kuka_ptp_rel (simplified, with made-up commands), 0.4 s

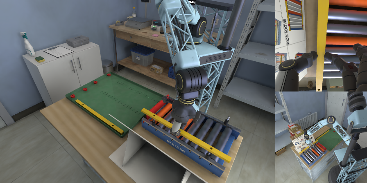R joints -24 55 42 91 -40 55 -127, 505 564 145, -5 -4 -100, -89 -46 7, 16, tips 0 -22 175, 30 94 176, 0 17 177, -30 95 176. Torso joints 626. Base. Camera 860 931 715, -30 -74 -60, -93 38 0

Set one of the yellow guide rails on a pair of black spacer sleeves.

PTP_REL {A1 -0.26, A2 0.39, A3 -0.28, A4 -0.13, A5 -0.14, A6 -0.31, A7 0.35}
GRIP(1.0)
